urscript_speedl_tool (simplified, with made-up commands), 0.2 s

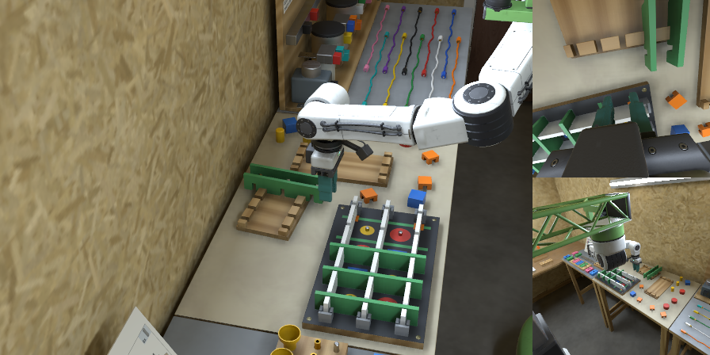R 95 985 1304, 1 100 0, 34 0 94, 26. Base. Camera 1081, -3 59 81, 100 4 0

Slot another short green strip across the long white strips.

speedl(in_tool([0.188, 0.124, 0.018, 0.00, 0.02, 0.07]), a=5)
rq_move(184)
set_base([0.000, 0.000, 0.00])
